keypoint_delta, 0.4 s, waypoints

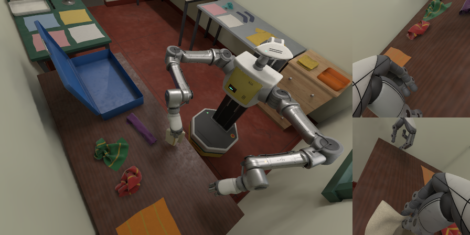R 112 827 413, 0 100 -4, 23 -4 -97, 0, tips 17 41 135, 26 54 135, 7 54 136, -11 46 61. L 337 872 132, -1 100 0, 98 1 19, 33, tips 15 -26 134, 26 -75 135, 7 -76 135, -11 -44 72. Base. Camera 1776, 12 84 53, 99 -14 0

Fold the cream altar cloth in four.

R465496543504501496495500495t502515495i498493497m499493497r500499500 L500500500496500499505500501t500500500i500501500m500501500r500500500 B500500500
